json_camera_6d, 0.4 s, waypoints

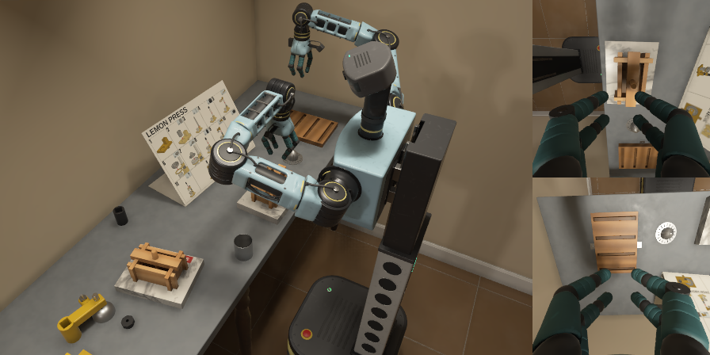R 134 -416 1695, 2 74 67, -50 58 -64, 26, tips 18 -21 131, 19 21 130, -19 21 131, -19 -20 131. L 45 -88 1417, 2 74 67, -87 -32 37, 33, tips 19 25 130, 19 -25 131, -19 -25 131, -19 25 131. Base. Camera 1113, -1 -74 -67
{"right": {"position": [0.134, -0.416, 1.695], "rotation": [0.866, 0.324, -0.382, -0.501, 0.585, -0.639], "gripper": 0.026, "thumb": [0.018, -0.021, 0.131], "index": [0.019, 0.021, 0.130], "middle": [-0.019, 0.021, 0.131], "ring": [-0.019, -0.020, 0.131]}, "left": {"position": [0.045, -0.088, 1.417], "rotation": [-0.492, 0.592, -0.638, -0.870, -0.321, 0.373], "gripper": 0.033, "thumb": [0.019, 0.025, 0.130], "index": [0.019, -0.025, 0.131], "middle": [-0.019, -0.025, 0.131], "ring": [-0.019, 0.025, 0.131]}, "base": [0.000, 0.000, 0.000]}

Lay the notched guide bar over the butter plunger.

{"right": {"position": [0.134, -0.416, 1.696], "rotation": [0.866, 0.324, -0.382, -0.501, 0.585, -0.638], "gripper": 0.026, "thumb": [0.018, -0.020, 0.131], "index": [0.019, 0.021, 0.130], "middle": [-0.019, 0.021, 0.131], "ring": [-0.019, -0.021, 0.131]}, "left": {"position": [0.014, -0.075, 1.391], "rotation": [-0.492, 0.592, -0.638, -0.871, -0.321, 0.373], "gripper": 0.080, "thumb": [0.019, 0.048, 0.130], "index": [0.019, -0.049, 0.131], "middle": [-0.019, -0.049, 0.131], "ring": [-0.019, 0.048, 0.131]}, "base": [0.000, 0.000, 0.000]}
